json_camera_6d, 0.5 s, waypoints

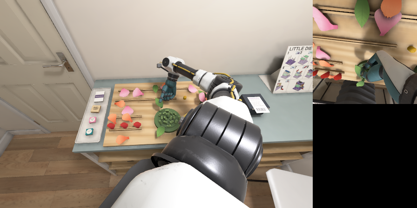R 26 -15 769, -47 84 -26, 19 38 90, 0, tips 15 38 124, 17 51 125, 6 45 62, -10 43 56, -22 42 51. Base. Head -53 53. Camera 691, 0 -60 -80
{"arm": {"position": [0.026, -0.015, 0.769], "rotation": [-0.861, -0.378, 0.341, 0.190, 0.382, 0.904], "gripper": 0.000, "thumb": [0.015, 0.038, 0.124], "index": [0.017, 0.051, 0.125], "middle": [0.006, 0.045, 0.062], "ring": [-0.010, 0.043, 0.056], "little": [-0.022, 0.042, 0.051]}, "base": [0.000, 0.000, 0.000], "head": [-0.926, 0.919]}

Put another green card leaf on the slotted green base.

{"arm": {"position": [0.026, -0.007, 0.777], "rotation": [-0.861, -0.376, 0.341, 0.192, 0.381, 0.905], "gripper": 0.000, "thumb": [0.016, 0.046, 0.121], "index": [0.018, 0.043, 0.122], "middle": [0.006, 0.045, 0.062], "ring": [-0.010, 0.043, 0.056], "little": [-0.021, 0.041, 0.052]}, "base": [0.000, 0.000, 0.000], "head": [-0.926, 0.919]}
